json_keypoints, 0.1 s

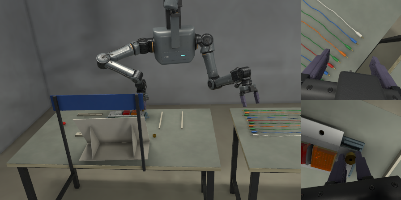R 248 -288 66, -1 0 -100, -35 93 0, 24. L 554 434 187, 39 15 -91, 34 -94 0, 94. Base. Camera 2117 -220 958, -91 0 -40, 3 100 -7
{"right": {"points": [248.8, -288.2, 185.7, 255.8, -308.7, 65.7, 240.2, -267.7, 65.8]}, "left": {"points": [506.3, 417.0, 295.7, 573.1, 381.0, 186.8, 533.9, 488.0, 186.9]}, "base": [0.0, 0.0, 0.000]}

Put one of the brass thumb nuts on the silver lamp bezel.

{"right": {"points": [248.7, -288.6, 185.7, 246.1, -317.7, 65.7, 249.9, -258.9, 65.8]}, "left": {"points": [506.1, 417.2, 295.8, 573.0, 381.2, 186.8, 533.8, 488.2, 187.0]}, "base": [0.0, 0.1, 0.000]}
